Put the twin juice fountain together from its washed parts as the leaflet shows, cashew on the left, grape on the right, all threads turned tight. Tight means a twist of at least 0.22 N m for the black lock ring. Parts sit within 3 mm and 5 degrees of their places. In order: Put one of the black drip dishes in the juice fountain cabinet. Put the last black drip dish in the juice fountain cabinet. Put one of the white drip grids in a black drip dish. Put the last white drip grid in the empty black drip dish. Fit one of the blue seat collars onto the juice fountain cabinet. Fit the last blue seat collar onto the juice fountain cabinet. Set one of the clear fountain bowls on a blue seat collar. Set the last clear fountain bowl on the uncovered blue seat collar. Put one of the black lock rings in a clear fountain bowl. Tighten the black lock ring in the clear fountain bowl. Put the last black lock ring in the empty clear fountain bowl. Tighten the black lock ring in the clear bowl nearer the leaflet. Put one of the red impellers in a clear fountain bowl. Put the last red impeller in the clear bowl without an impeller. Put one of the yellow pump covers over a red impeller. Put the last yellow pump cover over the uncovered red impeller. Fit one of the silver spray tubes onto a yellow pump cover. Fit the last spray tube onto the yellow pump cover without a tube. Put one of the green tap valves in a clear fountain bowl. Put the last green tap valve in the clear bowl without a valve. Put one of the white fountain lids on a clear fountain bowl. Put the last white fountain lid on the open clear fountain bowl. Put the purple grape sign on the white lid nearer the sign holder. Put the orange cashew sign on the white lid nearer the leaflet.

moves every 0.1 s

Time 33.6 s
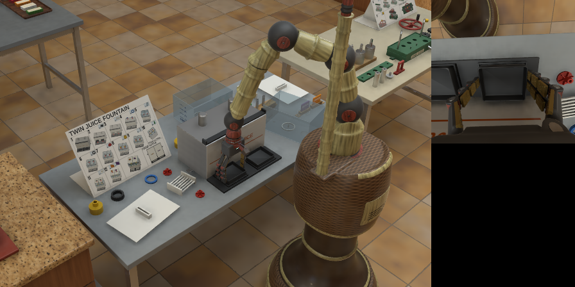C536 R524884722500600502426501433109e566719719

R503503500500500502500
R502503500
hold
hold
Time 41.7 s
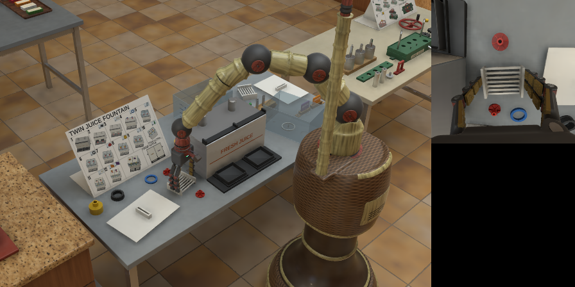C536 R472885708500600500442500418099e543738711

R502477500
R502460500
R504449500500501500500
R505440501
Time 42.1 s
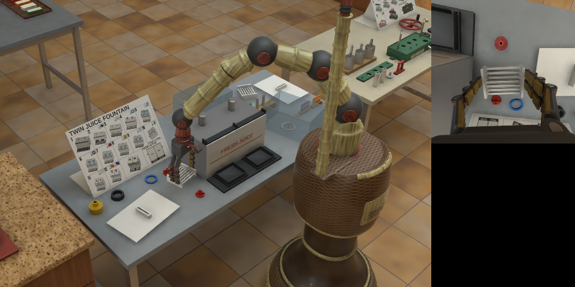C536 R472871708499600500442500419099e550728711

R508438502
R510437503500501499500
R512438503
R517439504500502499500
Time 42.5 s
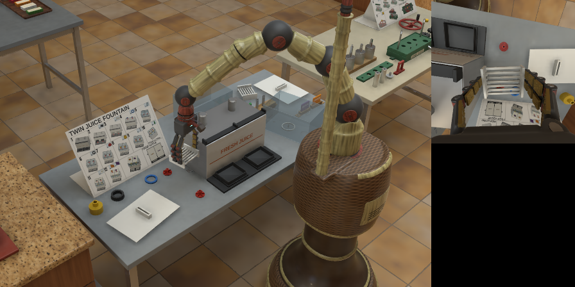C536 R476845709499600500441499419099e562713712

R524443506500503499500
R537455510500504499500
R549468513500506499500
R557479515500507499500
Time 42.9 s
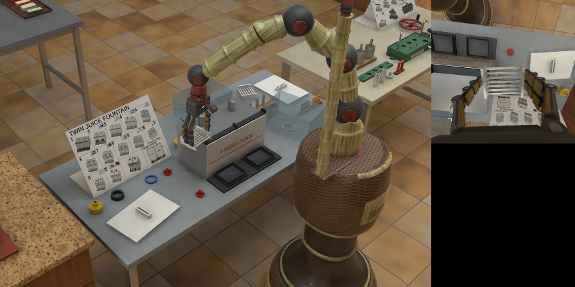C536 R490826713499600500436499423099e580700714

R559484516500507499500
R561490516501507499500
R558496516501507499500
R548514512500505498500
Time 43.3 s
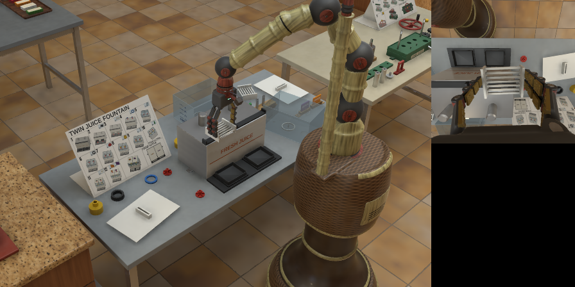C536 R515822720498600500428499430099e602691716

R535534509500504498500
R518550505
R506557502
R502559500
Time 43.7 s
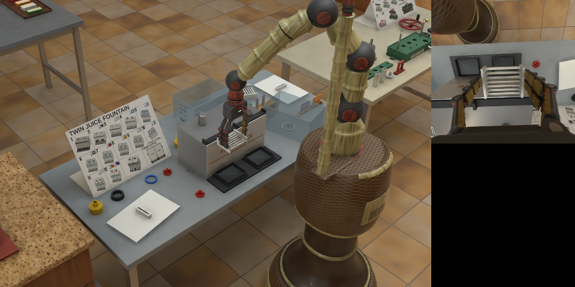C536 R524842722501600500426501433099e595696717

R502557500
R503550500
R502542500
R501530500
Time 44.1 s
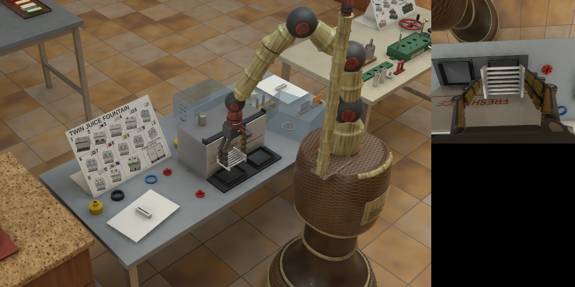C536 R524864722501600500426501433099e580706719

R501519500
R501508500
hold
hold
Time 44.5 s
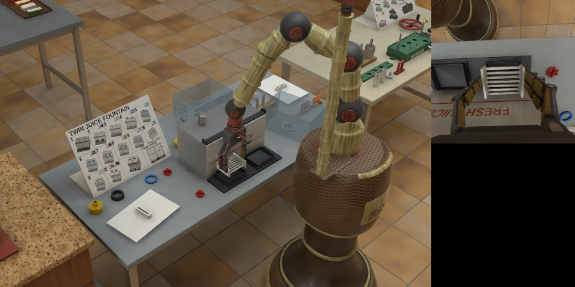C536 R524870722500600500426500433099e576710719

hold
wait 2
R501499500
R500501500500500501500
R500503499
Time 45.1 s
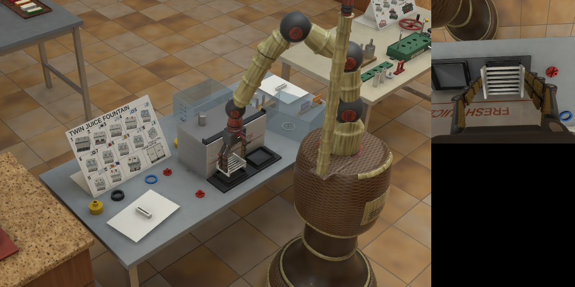C536 R524871722500600500426500433099e576710719

R500503499
R500503500501500501500
R501503500
R502503500
